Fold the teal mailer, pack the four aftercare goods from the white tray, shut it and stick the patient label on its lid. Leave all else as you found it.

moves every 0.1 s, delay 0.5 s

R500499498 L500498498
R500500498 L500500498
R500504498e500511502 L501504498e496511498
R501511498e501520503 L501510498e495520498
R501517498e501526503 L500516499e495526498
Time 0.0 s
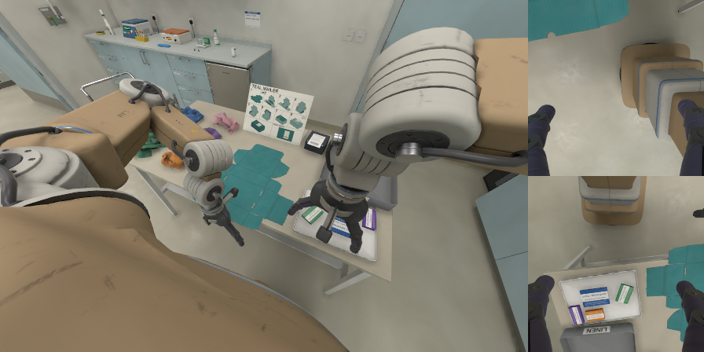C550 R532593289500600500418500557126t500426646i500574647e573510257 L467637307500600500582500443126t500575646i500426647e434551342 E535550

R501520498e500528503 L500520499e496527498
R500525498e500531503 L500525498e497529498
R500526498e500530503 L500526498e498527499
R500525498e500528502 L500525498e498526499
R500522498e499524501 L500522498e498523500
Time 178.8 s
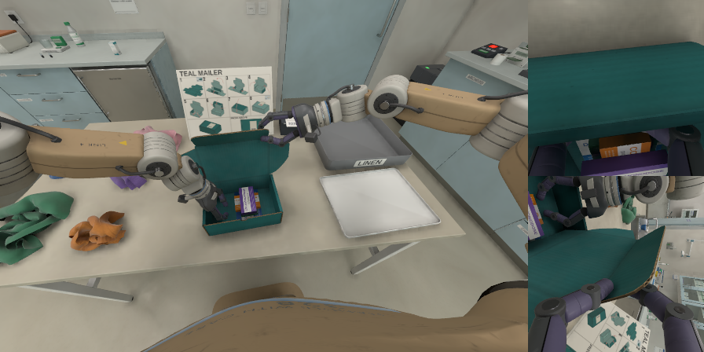C550 R500578349408539501461408502005t500491643i500513644e605542306 L467635324526596514485490598019t500518646i500482647e410537289 E490550

R500494499487506499500t500506497i500484493 Li500500501
R500493499486506499500t500502499i500495498
R502493500487506499500t500500499i500501500
R516493502496502499500t500498500i500503500
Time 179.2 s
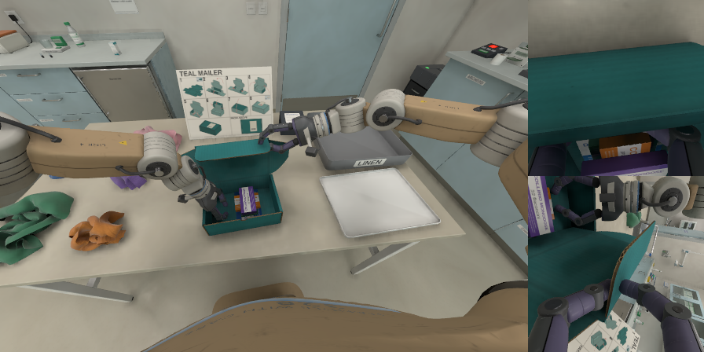C550 R500583347408539501462408493000t500493642i500510644e605544305 L467635324526596514485490598019t500518646i500482646e410537289 E490550

R530494505508496499500t500500499i500500499
R530496507517489499500t500498500i500500499 Li500499500
R520499506523483497500t500498500i500501499 L500497498
R511500507526480497500t500495502i500502501 L497489499
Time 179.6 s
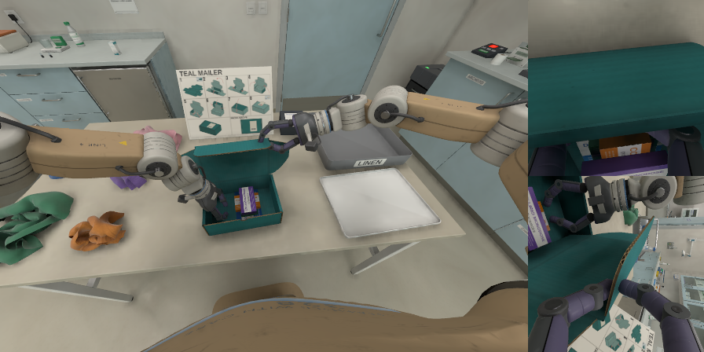C550 R501580347408539501461409513001t500492643i500510644e606544305 L467635324526596514485490598018t500518646i500483647e410537289 E490550

R508501507528479496500t500493503i500505502 L493478499
R508502506528479496500t500493503i500505502 L489460495501500498500
R508501506528478496500t500494502i500505502 L484445490501501496500
R507501505528478496500t500496501i500503501 L473444484501501491500
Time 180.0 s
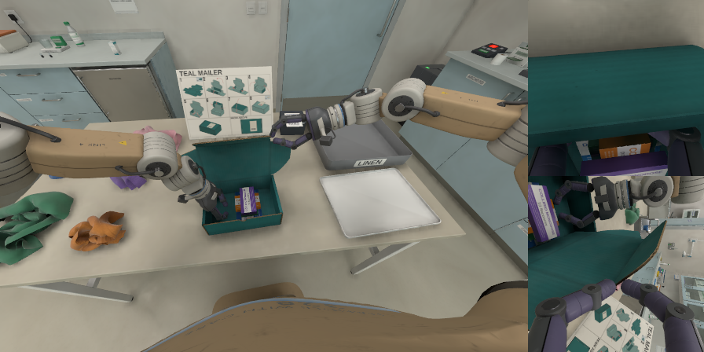C550 R511579350409540498460409497005t500491642i500513644e608540303 L467635324526596514485490598018t500518646i500483647e410537289 E490550

R507501506529479497500t500497500i500502500 L462450481501502487500t500501500
R507501506529479497500t500498500i500502500 L450455488501503484500
R508501505528479496500t500498500 L447460501501504483500t500502500i500498500e451496454
R508502506528479496500 L449463516500504482500e470497467
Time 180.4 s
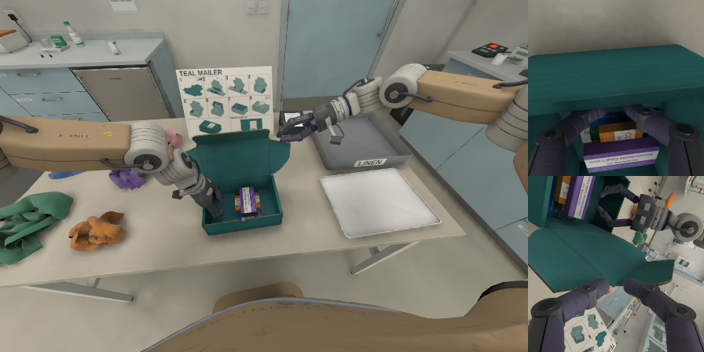C551 R515580352413548488463421450018t500483645i500517646e602533307 L464623323528595515485489598019t500518646i500482647e402528285 E490550

R509502506528479496500i500501500 L455464528500505483500t500503500i500497500e491498488
R510502506528478496500t500499500i500501500 L468468543499504487500e513499515
R509502505527479497500 L483474552499503490500t500502500i500498500e534500536
R508502504522484498500 L495481547499502493500
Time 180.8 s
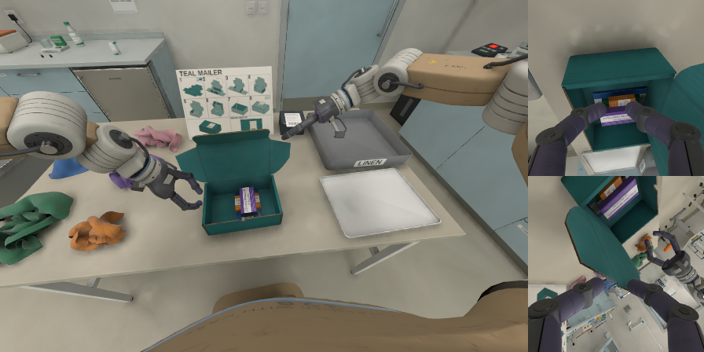C550 R519581355419556484479447418023t500480646i500520646e597528309 L450605318542589516485489598019t500518646i500482647e383523271 E490550

R506501502516488498500 L498486536500501496500
R504498500508494499500 L500492518500500498500
R501498498503498499500 L500496505
hold
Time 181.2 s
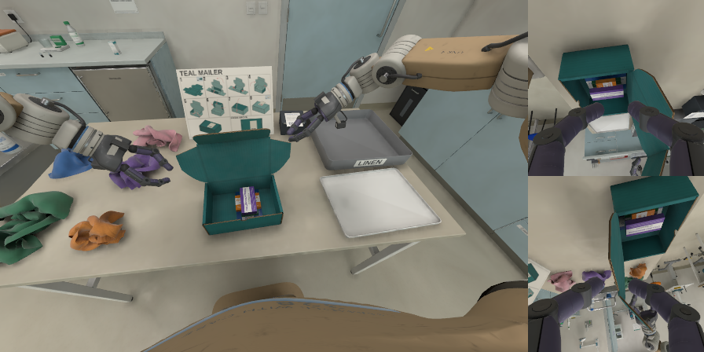C550 R523583359428568486509489401026t500478646i500521646e592519309 L432589333564576512489493599026t500522646i500479647e381521269 E490550

hold
hold
hold
hold
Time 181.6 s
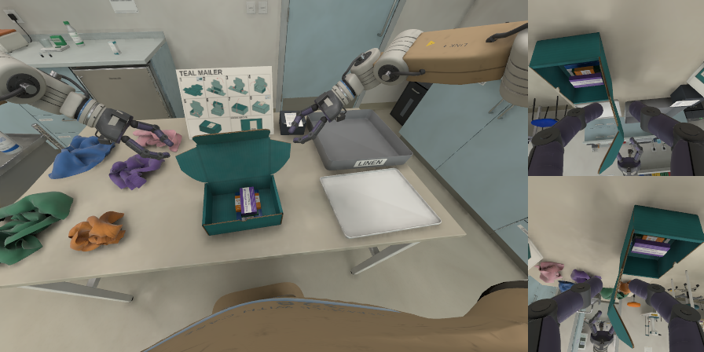C551 R525584360431572489524508403027t500478646i500521646e592517308 L431584345568572510491495599027t500522646i500478647e390522276 E490550

R501499498
hold
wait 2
R497504493500502501500t500501500e504509501 L507504493500499500500i500501500
R494509488501503501500t500500501e510512500 L513508489501497500500t500498500
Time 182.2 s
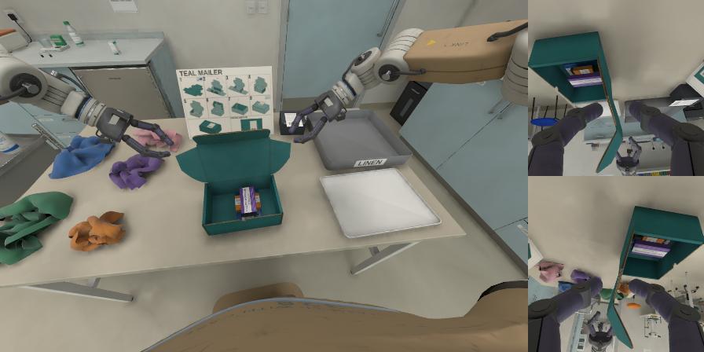C551 R525584360432572489524508403027t500478646i500521646e592517308 L431584345568572510491494599027t500522646i500478647e390522277 E490550

R491513488501503500500t500504499i500493498 L517512491t500495498i500507498
R487514491t500503500i500497500 L517513495501498500500t500497500i500503500
R486515495t500505499i500494499 L516515499t500496499i500507498
R487513497t500499501i500501501 L513513501t500501501i500499501
R492508497t500505499i500493498 L509508500t500501500
Rt500499501i500502501 Li500498501
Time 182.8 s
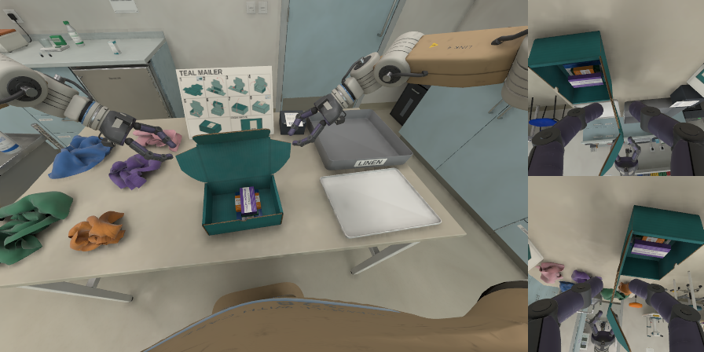C551 R523587357431572492521509403026t500478646i500521646e595520307 L434587343568572513488494599025t500521646i500479647e386524274 E490550

Ri500502501 Li500499500
Rt500504500i500498501 Lt500496500i500505500
hold
R500499499t500506500i500495500 Lt500496500i500505500
